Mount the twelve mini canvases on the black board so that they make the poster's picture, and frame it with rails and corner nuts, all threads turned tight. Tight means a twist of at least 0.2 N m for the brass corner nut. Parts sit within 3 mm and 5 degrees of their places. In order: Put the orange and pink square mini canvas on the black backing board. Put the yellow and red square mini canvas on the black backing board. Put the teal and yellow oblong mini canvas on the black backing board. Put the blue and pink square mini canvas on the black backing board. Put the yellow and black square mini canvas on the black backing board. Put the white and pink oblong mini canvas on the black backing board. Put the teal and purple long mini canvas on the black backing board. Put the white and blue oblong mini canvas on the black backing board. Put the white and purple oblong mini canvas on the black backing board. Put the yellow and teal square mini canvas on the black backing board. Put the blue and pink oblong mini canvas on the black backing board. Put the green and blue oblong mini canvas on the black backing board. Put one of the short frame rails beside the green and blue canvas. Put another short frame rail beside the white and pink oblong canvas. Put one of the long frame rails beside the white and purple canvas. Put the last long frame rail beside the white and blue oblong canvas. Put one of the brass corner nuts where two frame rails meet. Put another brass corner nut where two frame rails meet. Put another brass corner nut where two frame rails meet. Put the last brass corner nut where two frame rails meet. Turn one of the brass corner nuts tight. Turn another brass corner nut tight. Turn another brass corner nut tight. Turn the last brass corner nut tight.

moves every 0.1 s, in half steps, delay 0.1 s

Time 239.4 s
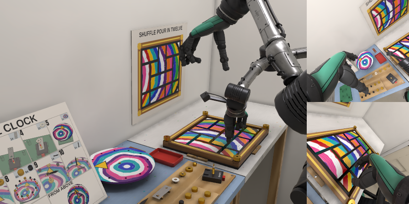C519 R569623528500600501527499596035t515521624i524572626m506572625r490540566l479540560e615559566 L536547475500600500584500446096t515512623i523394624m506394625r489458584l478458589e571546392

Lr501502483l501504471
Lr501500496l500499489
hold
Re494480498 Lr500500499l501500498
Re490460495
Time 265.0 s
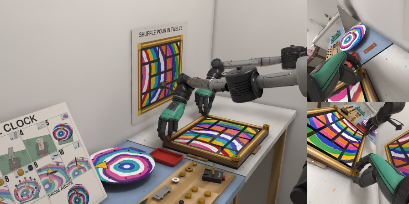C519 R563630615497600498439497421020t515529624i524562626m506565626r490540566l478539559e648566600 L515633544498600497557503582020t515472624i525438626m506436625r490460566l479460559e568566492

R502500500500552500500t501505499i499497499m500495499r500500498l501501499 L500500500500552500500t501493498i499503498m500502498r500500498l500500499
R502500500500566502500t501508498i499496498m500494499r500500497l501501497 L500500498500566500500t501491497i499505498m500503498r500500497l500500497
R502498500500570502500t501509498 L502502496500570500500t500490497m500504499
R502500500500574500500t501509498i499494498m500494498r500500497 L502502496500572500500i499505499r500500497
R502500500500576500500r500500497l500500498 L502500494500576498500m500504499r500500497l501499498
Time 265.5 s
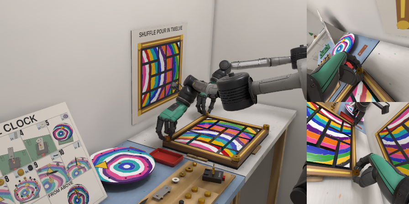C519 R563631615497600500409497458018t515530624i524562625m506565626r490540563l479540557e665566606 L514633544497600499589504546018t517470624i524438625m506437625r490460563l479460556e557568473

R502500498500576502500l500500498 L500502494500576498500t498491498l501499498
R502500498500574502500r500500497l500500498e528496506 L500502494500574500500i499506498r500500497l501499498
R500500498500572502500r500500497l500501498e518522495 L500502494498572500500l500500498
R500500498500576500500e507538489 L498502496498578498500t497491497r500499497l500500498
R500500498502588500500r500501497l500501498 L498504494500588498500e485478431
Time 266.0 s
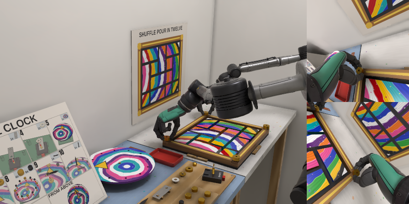C519 R563631615497600502403496522017t515531624i524562625m506564626r490540559l479540554e671567607 L515633544497600500598503482018t517470624i524438625m506437625r490460559l479459553e551565454

R500498500502596500500 L498504494500596498500r500499498l500499498
R498498500502592500500 L499504492500592498500
R498498500502584500500t502508498m500493497r499501499l500501499 L498504494500584498500t497492498m500505498r500499498
R500498500502580500500 L498504494500580498500
R500498500500574500500 L498504494500576498500
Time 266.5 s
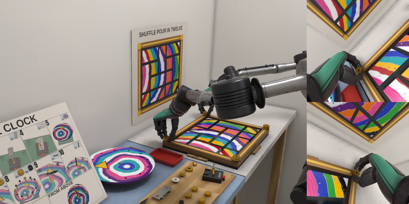C519 R562631615497600504446495584017t515531624i524562625m506564625r490542557l478542552e661575601 L515633544498600501557502418017t515469623i524437625m506435625r490458557l478458551e549561444

R500498500500570498500m500494498r500502499 L498502496500570498500t499493498m499507498r499498499
R500498500500568498500e436508469 L498502496500568498500
R500498500502564498500t500506499i499496499m500496499 L498502498500566498500
R500498500502560500500 L498500498502564498500
R500498498500546500500t500506498 L498500498502548498500
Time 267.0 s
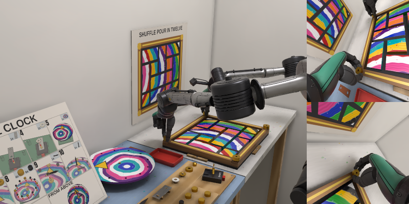C519 R562630615500600505503495600018t516530624i524562625m506564625r490543556l478542551e646578593 L515633544500600501499501400017t514469623i524438625m506436625r490457556l478458551e550564448

R500500498500524500500 L498500498502524500500
L500500500500508500500
hold
hold
Rt501507499m500495498 L498500498
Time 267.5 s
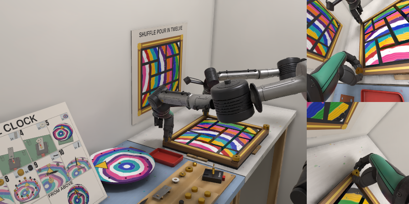C519 R562631615500600505519496598018t515530624i524562625m506564626r490543556l478542551e643578591 L515633544501600502482502402017t514470624i523438625m506436625r490457556l478458551e551566451

Rt501504499i499498499m500498499 L498498498500498500500t500496499i500502500m500503499
R500498498500496500500t500499500i500499500m500499500 L498496498500496500500t499500500i500501500m500501500
R498498498500480498500i500501500m500501500 L498496498500480500500t500501500i500499500m500499500e495486484
R500498500500452498500t500498500i500502500m500502500 L498496498498456500500t500502500i500499500m500498500
R500498498500432500500t500498500i500503500m500502500 L498496498498436500500t500502500i500498500m500498500
R502498498500424500500t500497500i500503500m500502500e571486544 L500500498500430502500t500503500i499498500m500498500
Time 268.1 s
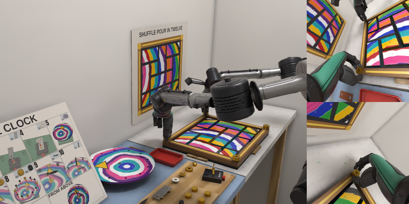C519 R562630615500600505497495600022t515528624i524563625m506566626r490543556l478542551e650577595 L514633543501600501503501400022t514471624i524436626m506433625r490457556l478458551e549562446

R502498498500424500500t500497500i500505500m500504500r500499501l500499501 L502500498500430502500t500502500i499498499m500498499
R502498500500424500500t500498500r500500503l500500503 L500500500500430500500i499500499e499492490
R502500500498420500500i499503500m500502499r500499504l501498505 L500500500502426500500
R502498500498410500500r500497505l500499503 L500498502502418502500
R502498500498402502500r500498506l501497504e554466526 L500496502502410502500m500501500e504514530
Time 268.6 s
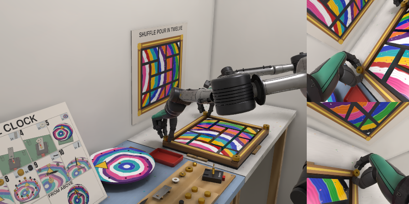C519 R562631615499600504434496575029t515525624i524569625m506570625r490543559l478541555e666573604 L514633543499600502561502421027t514474624i524432625m506431624r490457556l478458551e549560444

R502498502498406502500r500500504 L498496502500414502500i500502499
R502498504498414502500r500501503l501499503 L500498502500422502500
R502498504500420502500r500500502 L500502502500428502500i500501500r500500501
R500498504500424502500 L500502502500430500500i500498501m500499501r500501502l500501502
R500496504500424502500l500500501 L502500502498430500500t501501501i500497501r500500503e515512565
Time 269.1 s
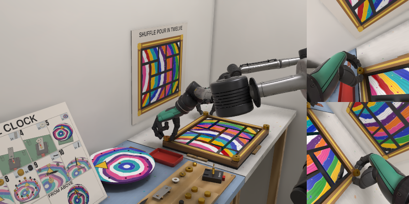C519 R563631615498600503400497506029t515525624i524569625m506570625r490541565l479539559e670567607 L514632543497600502598503479025t514474624i524434625m506432624r490457556l478458551e551565456

R498498502498424500500r500499501 L502500502498430500500r500500503l501502503
R498498502498428500500 L502498502498422500500r500500503l501502503
R498498500498434500500 L502500502498408498500r500503504l501502503e538508599
R500498500500452502500 L502500502498410498500t500501500m501500500r500502504l501501503
L502500502498426500500r500500502l500500502
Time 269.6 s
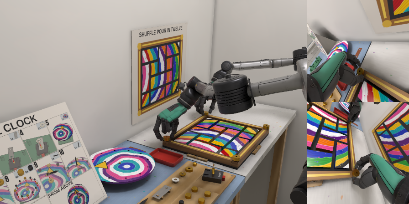C519 R562630615497600499415497447029t515525624i524569625m506570625r490540566l479539559e660569603 L514632544497600499588503548029t515475625i524431625m506431625r490459561l479461556e558567477

R502500500500494500500 L504500500500452500500r500500502
Lr500500502l500500501
Lr500501503l500500502
Lr500500502
Rt500499501i500499500 Lt500499500m500501500r500501502
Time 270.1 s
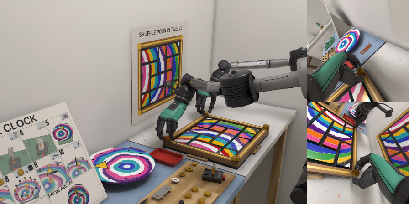C519 R563630615497600499419497442029t515525624i524569625m506570625r490540566l479539559e659570603 L514632544498600499571503570029t515476625i524431625m507431625r490459565l478462558e563567484

Rt500504500i500495500m500496500 Lt500494500i500505500m500505500
Rt500504500 L502502502500498500500
R502498500t500505500i500494500m500496500 Lt500494500i500505500m500505500
Rt500504500i500494500m500496500 Lt501500500i500505500
Rt500504500i500494500m500496500 Lt500499500i500501500m500501500
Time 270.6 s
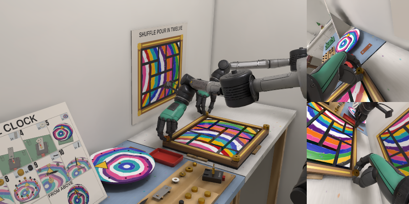C519 R563630615497600499418497442021t515528624i524564626m506566625r490540566l479539559e659569603 L515633544498600498570503571020t515471625i524436625m507435626r490460567l478461559e563567485

Rt500501500i500498500m500499500 Lt501494498i500502499m500503498r500500499
R502502502500522498500t501506498i499497498m500499499r500500499l500501499 L500500500500520500500t501489497i499503499m499504498r500500497l501499498
R502502502500554498500t501510497i499496498m500497498r500500497l501500497e545488518 L500500500500554500500t501487496i499505498m499506497l501499497
R502500500500576500500t501511497i499494498m500496498 L500500498500578500500r500500497
R500500498500582500500m500495498r500500497l501501497 L500500496500582500500t500489497m500506498r500500497l501499498e457488410
